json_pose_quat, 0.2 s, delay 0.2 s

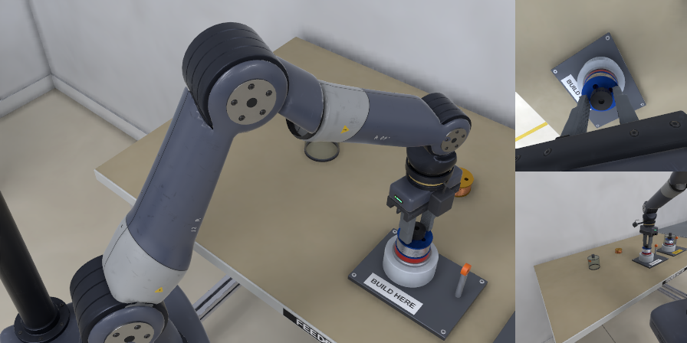R 545 -22 111, 1 0 -100, 99 15 1, 36. Base. Camera 49 -527 891, 29 66 -69, 90 -43 -4
{"arm": {"position": [0.545, -0.022, 0.111], "rotation": [0.002, 0.651, 0.759, 0.004], "gripper": 0.036}, "base": [0.000, 0.000, 0.000]}

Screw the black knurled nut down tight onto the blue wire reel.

{"arm": {"position": [0.546, -0.022, 0.111], "rotation": [0.001, 0.658, 0.753, 0.004], "gripper": 0.021}}
